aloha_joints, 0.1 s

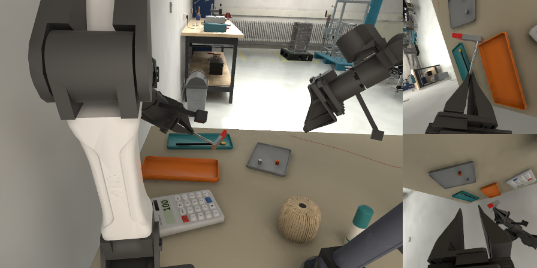R joints 26 -19 122 34 68 -22, 324 -117 151, 39 61 -69, -84 55 0, 36. L joints 2 -8 126 27 61 52, 378 174 122, 48 -51 -71, -45 56 -70, 5. Camera -204 250 425, 87 -16 -47, -16 -99 3
[0.037, -0.146, 2.198, 0.477, 1.056, 0.901, 0.06, 0.454, -0.325, 2.136, 0.595, 1.187, -0.390, 0.48]

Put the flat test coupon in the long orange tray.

[-0.017, -0.147, 2.234, 0.525, 1.078, 1.068, 0.00, 0.428, -0.371, 2.154, 0.630, 1.171, -0.411, 0.48]
